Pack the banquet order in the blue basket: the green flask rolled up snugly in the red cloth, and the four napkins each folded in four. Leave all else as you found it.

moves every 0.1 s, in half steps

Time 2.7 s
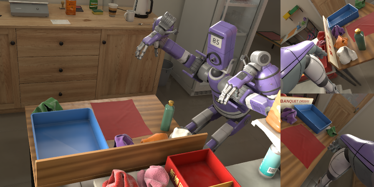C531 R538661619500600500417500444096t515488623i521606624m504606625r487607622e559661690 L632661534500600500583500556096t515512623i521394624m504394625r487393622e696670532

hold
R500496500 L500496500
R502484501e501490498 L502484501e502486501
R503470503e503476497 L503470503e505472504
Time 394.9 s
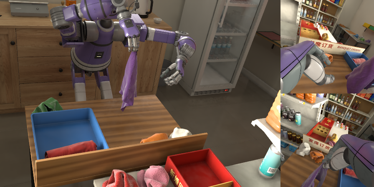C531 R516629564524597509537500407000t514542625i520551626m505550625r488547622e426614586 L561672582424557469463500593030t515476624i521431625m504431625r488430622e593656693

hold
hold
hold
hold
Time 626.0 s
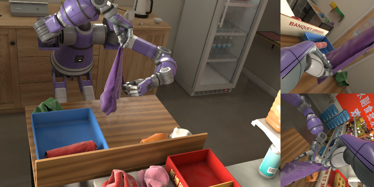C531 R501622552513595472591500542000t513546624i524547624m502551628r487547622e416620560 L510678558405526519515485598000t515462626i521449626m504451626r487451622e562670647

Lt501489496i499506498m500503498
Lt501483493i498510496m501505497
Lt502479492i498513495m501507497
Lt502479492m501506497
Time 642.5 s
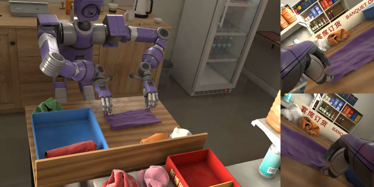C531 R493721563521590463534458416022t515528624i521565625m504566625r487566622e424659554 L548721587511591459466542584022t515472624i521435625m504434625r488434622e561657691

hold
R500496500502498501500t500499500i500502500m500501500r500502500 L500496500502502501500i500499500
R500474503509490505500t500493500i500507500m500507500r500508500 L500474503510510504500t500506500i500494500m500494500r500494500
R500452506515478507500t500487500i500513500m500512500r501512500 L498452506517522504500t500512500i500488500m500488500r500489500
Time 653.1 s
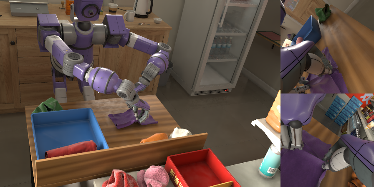C531 R534717551501600500593499537000t516539625i522553626m504549626r487547621e445662566 L524718576508597479589502545000t514456625i522448625m503449627r487453622e563671665

R498468499 L500468497504504501500
R496468499 L498466499506504500500
R497466500 L498466499506504500500e503486487
R498464499499500502500 L498466499504504501500
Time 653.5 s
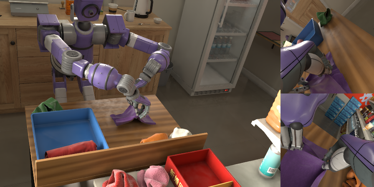C531 R534711550501600500593499537000t516539625i522553626m504549626r487547621e443659564 L523711576508598482590500543000t514456625i522448625m503449627r487453622e564669662

R500466500 L501466498504504501500
R498466499 L500466497
R497466500502500501500 L498466499503502500500
R497464500 L497464497
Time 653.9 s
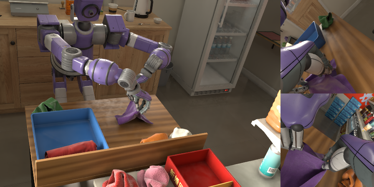C531 R533703550500600500593500537000t516539625i522553626m504549626r487547621e443655564 L523703576507599484591500541000t514456625i522448625m503449627r487453622e564667659

R498466499 L498466499
R498466499 L498466499
R498466499 L498466499
R497464497 L497464497
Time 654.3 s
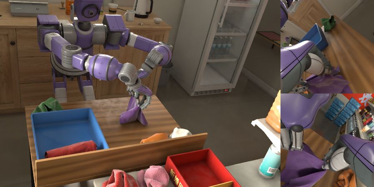C531 R533696550500600500593500537000t516539625i522553626m504549626r487547621e443651564 L523696575507599485591500541000t514456625i522448625m503449627r487453622e564666658

R497464497e502476501 L497462497
R498462496e502474504 L497462497
R500464497e503480505 L498466499
R500478500e500490503 L498480499
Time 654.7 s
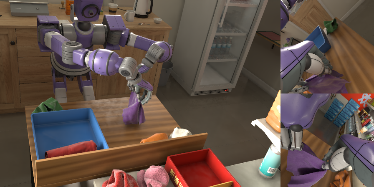C531 R533689550500600500593500537000t516539625i522553626m504549626r487547621e444647565 L522689575507599484591500541000t514456625i522448625m503449627r487453622e564664655

Re499492502
L500500500
hold
hold
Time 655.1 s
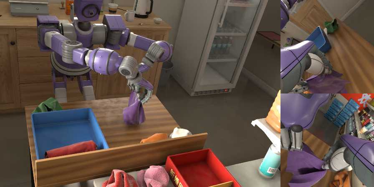C531 R533688550500600500593500537000t516539625i522553626m504549626r487547621e444645565 L522689575507599485591500541000t514456625i522448625m503449627r487453622e564663655

hold
hold
hold
hold
hold
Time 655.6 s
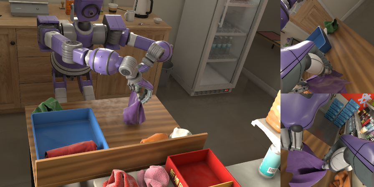C531 R533689550500600500593500537000t516539625i522553626m504549626r487547621e444646565 L522689575507599485591500541000t514456625i522448625m503449627r487453622e564663655

Ri498488495
Rt501513495i498494497m500499498r500505501
Rt500498498i499505499m500511500r500512501
Rt499488500i500516501m500515500r500520501
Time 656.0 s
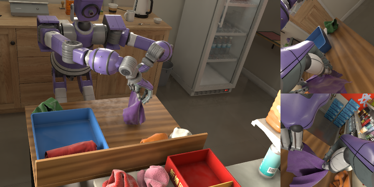C531 R533689550500600500593500537001t516540624i521556625m504555626r487555622e444646565 L522689575507599485591500541000t514456625i522448625m503449627r487453622e564663655

Rt500485500i500514500m501515500r500515500
Rm500510499r500509499
Rt500495500i500502499
Rt500499500
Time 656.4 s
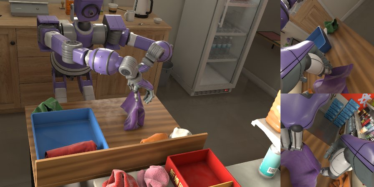C531 R533689550500600500593500537027t515526624i521568626m504568625r487568621e444646565 L522689575507599485591500541000t514456625i522448625m503449627r487453622e564663655

hold
hold
hold
hold
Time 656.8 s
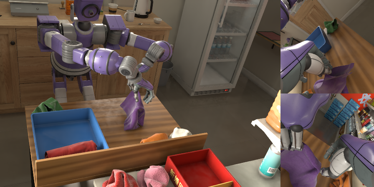C531 R533689550500600500593500537026t515526624i521568625m504568625r487568621e444646565 L522689575507599485591500541000t514456625i522448625m503449627r487453622e564663655

R500496497
R499480492 L497500503
R497464485 L498498506
R490460475504510501500 L499492504500498500500
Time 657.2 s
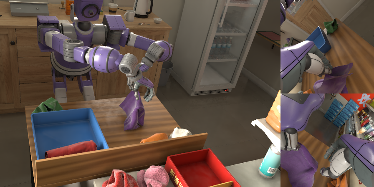C531 R532684547500600500593500537026t515526624i521568625m504568625r487568621e445644566 L522688575507599485591500541000t514456625i522448625m503449627r487453622e564663655

R479466469509518502500 L502486501500496500500
R466472463511524502500 L501476498500494500500
R457474458511526502500 L503466497500494500500
R450476457511524502500 L503458497500494500500
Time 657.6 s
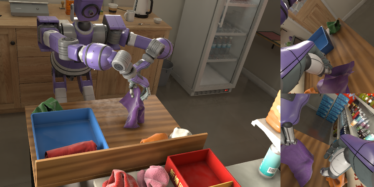C531 R525678540499600508598499521026t515526624i521568625m504568625r487568621e440641563 L522683575508599485590500544000t514456625i522448625m503449627r487453622e564662655

R448478460513524503500 L503454497500494500500
R448482465513524503500 L503456497500494500500
R452484469514526502500 L502458494500492500500e501480493
R457484476517524499500e448490481 L502464494500486500500
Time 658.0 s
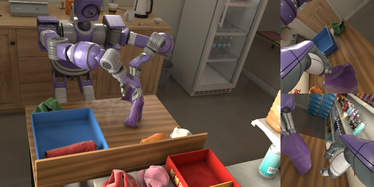C531 R515674533500598518600499503026t515526624i521568625m504568625r487568621e429640558 L523674574509599485587500549000t514456625i522448625m503449627r487453622e564659652

R458484482520524496500 L502466494502480501500
R459486486521524494500 L500470494502476501500
R461486490521524494500 L499468492502476501500
R461488490521524494500 L499472492502478501500
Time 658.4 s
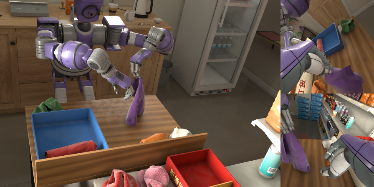C531 R507671531508595532599497486026t515526624i521568625m504568625r487568621e417639554 L523667573510599488578500563000t514456625i522448625m503450627r487453622e564656651

R461488493521524494500 L499472492503478503500
R460488494521524494500 L499472492502476504500
R463490497521524494500 L499472492500476503500
R467492498521522494500 L499474492502478501500
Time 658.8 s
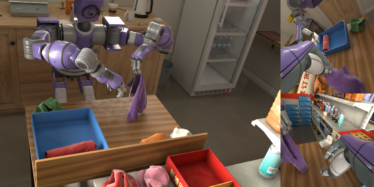C531 R499668530519588543595496468026t515526624i521568625m504568625r487568621e405640551 L523662571509599490566501575000t514456625i522448626m503450627r487453622e564653649

R469492499521524494500 L498474490502478501500e496478489
R472494502520524496500 L498474490502478501500
R475496505521524494500 L498474490502476501500
R481500507521522494500 L498474490503476503500
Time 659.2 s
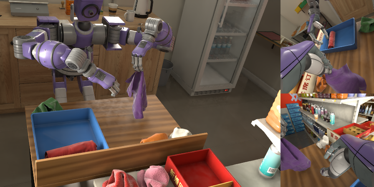C531 R494667531530581551588498452026t515526624i521568625m504568625r487568621e394641551 L522656570510599494553500585000t514455625i522448626m503450627r487453622e563649646

R485498508519522493500 L498474490503476503500
R490500512519522490500 L498474490500472503500m501506497
R490502515517520486500 L499476492500470503500
R490504515516520485500 L498476490500470506500
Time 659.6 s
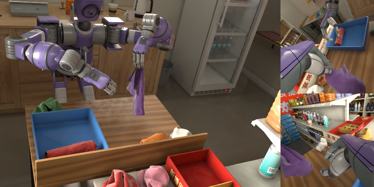C531 R492667534544571555579498439026t515526624i521568625m504568625r487568621e385643552 L522651568508600496535501594000t514455625i522448626m503450627r487453622e562645643

R490504515516518485500e457508507 L498474490500470506500
R491502516516518485500e458504509 L496476489500468503500
R491502519517520483500e460504510 L495474490500468503500
R493504520516520485500 L495476490502468504500
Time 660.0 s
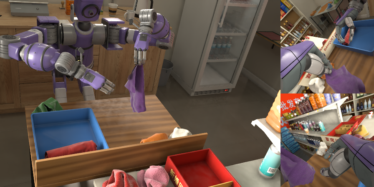C531 R491667538559558556570498428026t515526624i521568625m504568625r487568621e376645554 L521646566505600498513501599000t515455625i522447626m503450627r487453622e560641639

R493504520514520483500 L496476489500468506500
R494504522514520483500 L496478489500468506500
R495504524516520485500 L496478489499468504500
R498502527516518485500 L494476489500470503500
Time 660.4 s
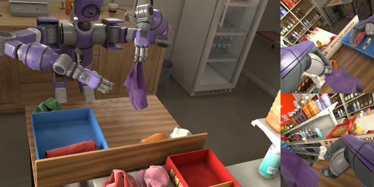C531 R491667542573545552558499419026t515526624i521568625m504568625r487568621e369643556 L520641563502600499490501600000t515455625i522447626m503450627r487453622e558637635

R499502526516516485500 L495480490502472504500
R497500516509512489500 L497486492500480503500
R498500506
hold
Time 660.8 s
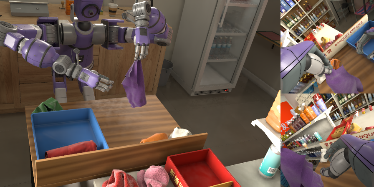C531 R490667545579538549553499415026t515526624i521568625m504568625r487568621e369632559 L520639562500600500479500598000t515455625i522447626m503450627r487453622e555634632

hold
hold
hold
hold
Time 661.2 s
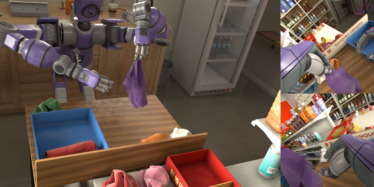C531 R490667545579538549553500415026t515526624i521568625m504568625r487568621e369632559 L520639562500600500479500598000t515455625i522447626m503450627r487453622e555634632

hold
hold
hold
hold
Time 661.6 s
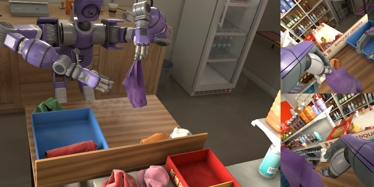C531 R490667545579538549553500415026t515526624i521568625m504568625r487568621e369632559 L520639562500600500479500598000t515455625i522447626m503450627r487453622e555634632

hold
hold
hold
hold
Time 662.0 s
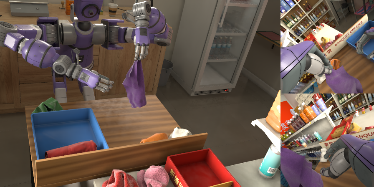C531 R490667545579538549553500415026t515526624i521568625m504568625r487568621e369633559 L520639562500600500479500598000t515455625i522447626m503450627r487453622e555634632

hold
hold
hold
hold
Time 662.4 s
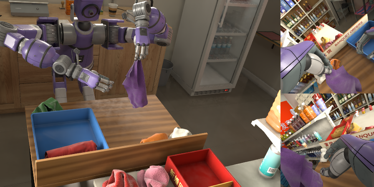C531 R490667545579538549553500415026t515526624i521568625m504568625r487568621e369633559 L520639562500600500479500598000t515455625i522447626m503450627r487453622e555634632

R503498500500498500500 L500500500500502500500
R510494501500492500500 L500500500500508500500
R511490496498486499500 L501500498500514500500
R511484494498482496500 L501500496500520500500
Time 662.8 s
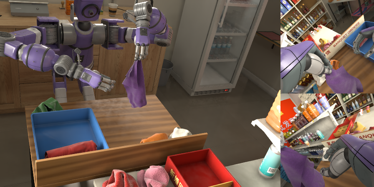C531 R492666545575538554558499419026t515526624i521568625m504568625r487568621e369644556 L520639562500600500486500599000t515455625i522447626m503450627r487453622e556635633

R514480493498480496500 L501500496502522501500e505502510
R518478497497478495500 L501500498502524501500
R520478499497478495500 L501500498500524500500
R520478496497478495500 L503500497500524500500
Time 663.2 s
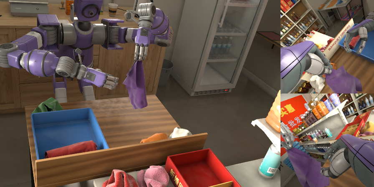C531 R495662544569537563569496427026t515526624i521568625m504568625r487568621e374655554 L520639561500600500500500600000t515455625i522447626m503450627r487453622e556635634

R520478496495478496500 L501500496500524500500
R520478496497478497500 L503500497500524500500
R518478497498476496500 L501500496500524500500
R518478497497476495500 L501500496499524502500
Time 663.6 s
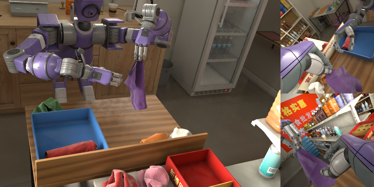C531 R499656544557536574581492442026t515526624i521568625m504568625r487568621e384660551 L520639560500600500520500598000t515455625i522447626m503450627r487453622e557637633

R520480496497478495500 L500502497500524500500
R520480496497478497500 L501500498500524500500
R520480496497478497500 L501498498500524500500
R515482497497482497500 L503500497500520500500
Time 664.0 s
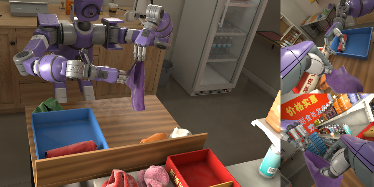C531 R502653543547537580588489454026t515526624i521568625m504568625r487568621e395660550 L520639560500600500535500594000t515455625i522447626m503450627r487453622e556639632

R508490499
R503498500
hold
hold
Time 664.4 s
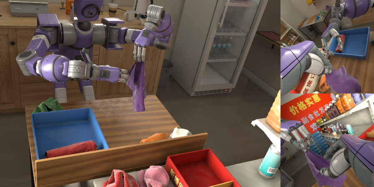C531 R503652543544537582590488458026t515526624i521568625m504568625r487568621e399660550 L521639560500600500539500592000t515455625i522447626m503450627r487453622e556639631

hold
hold
hold
hold
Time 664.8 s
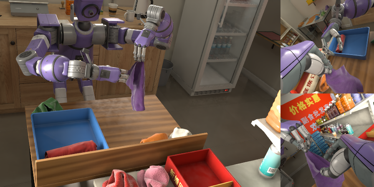C531 R503652543544537582590488457026t515526624i521568625m504568625r487568621e399660550 L521639560500600500539500592000t515455625i522447626m503450627r487453622e556639631

hold
hold
hold
hold
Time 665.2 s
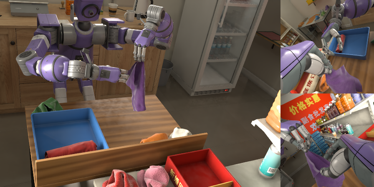C531 R503652543544537582590488457026t515526624i521568625m504568625r487568621e399660550 L521639560500600500539500592000t515455625i522447626m503450627r487453622e556639631

hold
hold
hold
hold
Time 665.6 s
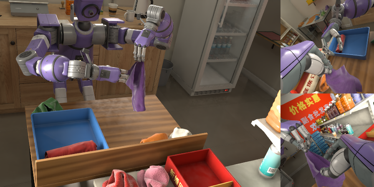C531 R503652543544537582590488457026t515526624i521568625m504568625r487568621e399660550 L521639560500600500539500592000t515455625i522447626m503450627r487453622e556639631

hold
hold
hold
hold
R505506512
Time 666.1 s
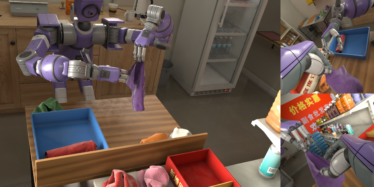C531 R503652543544537582590488457026t515526624i521568625m504568625r487568621e399660550 L521639560500600500539500592000t515455625i522447626m503450627r487453622e556639631

R512512526e494504500
R515514532e494502500
R513512530
R512512526
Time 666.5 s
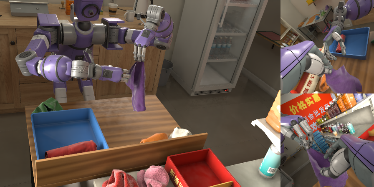C531 R505654549544537582590488457026t515526624i521568625m504568625r487568621e398660550 L521639560500600500539500592000t515455625i522447626m503450627r487453622e556639631

R512512523
R512510523
R510510522
R510510522
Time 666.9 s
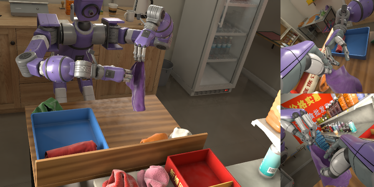C531 R508656554544537582590488457026t515526624i521568625m504568625r487568621e398662550 L521639560500600500539500592000t515455625i522447626m503450627r487453622e556639631

R510508519
R510508516
R510508516
R508508515
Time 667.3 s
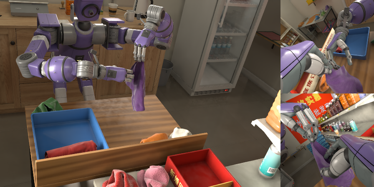C531 R510658558544537582590488457026t515526624i521568625m504568625r487568621e398663550 L521639560500600500539500592000t515455625i522447626m503450627r487453622e556639631

R507506514
hold
hold
R500500500
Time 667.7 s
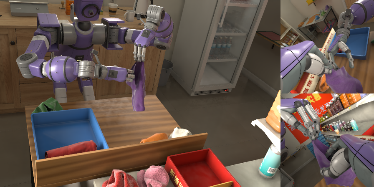C531 R511659559544537582590488457026t515526624i521568625m504568625r487568621e398663550 L521639560500600500539500592000t515455625i522447626m503450627r487453622e556639631

hold
hold
hold
hold
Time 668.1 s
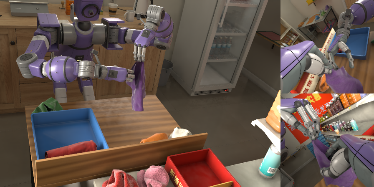C531 R511659559544537582590488457026t515526624i521568625m504568625r487568621e398663550 L521639560500600500539500592000t515455625i522447626m503450627r487453622e556639631

hold
hold
hold
hold
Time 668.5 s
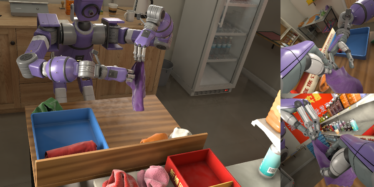C531 R511659559544537582590488457026t515526624i521568625m504568625r487568621e398663550 L521639560500600500539500592000t515455625i522447626m503450627r487453622e556639631

hold
hold
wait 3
Rt500506500i500495500m500496500r500496500
R501500498
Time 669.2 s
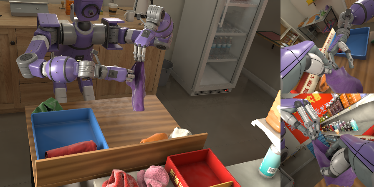C531 R511659559544537582590488457021t515529625i521565626m504566625r487566621e398663550 L521639560500600500539500592000t515455625i522447626m503450627r487453622e556639631

Rt500505500i500494500m500496500r500496500
Rt500505500i500494500m500496500r500496500
Rt500504500i500494500m500496500r500496500
Rt500505500i500494500m500495500r500496500
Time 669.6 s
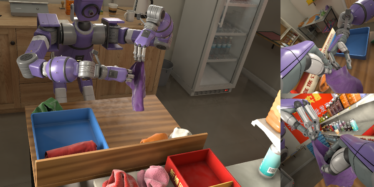C531 R511659559544537582590488457009t515535625i521558626m504561625r487561621e398663550 L521639560500600500539500592000t515455625i522447626m503450627r487453622e556639631

Rt500505500i500494500m500495500r500496500
Rt500505500i500494500m500495500r500496500
Rt499505500i500494499m500495500r500495500
Rt499505500i500493499m500495500r500495500
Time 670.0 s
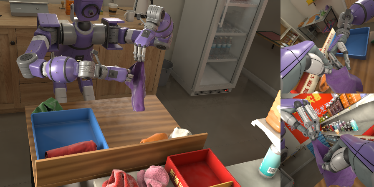C531 R511659559544537582590488457000t515539625i522552626m504554625r487555621e398663550 L521639560500600500539500592000t515455625i522447626m503450627r487453622e556639631

Rt500507499m500495500r500495500
Rt500507499m500495500r501495500
Rt500504499i499498499m500495500r501495500
Rt501507498i499496499m500499499r500496500
